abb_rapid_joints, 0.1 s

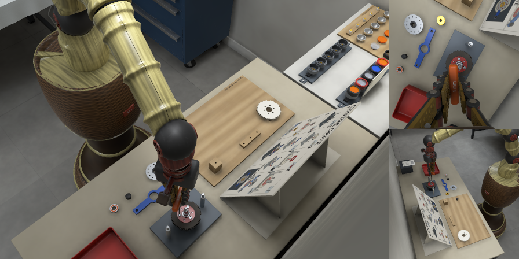R joints 21 26 22 71 0 61 -132, 667 -245 202, 0 -1 -100, 93 36 0, 14. Torso joints 245. Base. Camera 908 -507 1039, -34 45 -83, 79 61 1
MoveAbsJ [21.0,25.8,22.5,70.5,-0.4,60.6,-131.9], vmax, fine, tool0;
g_MoveTo 14.5;
Set_torso [244.6];
Set_base [0.0,0.0,0.0];

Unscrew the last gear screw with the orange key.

MoveAbsJ [21.1,26.0,22.4,70.3,-0.2,60.9,-102.6], vmax, fine, tool0;
g_MoveTo 0.0;
Set_base [0.0,-0.1,0.0];
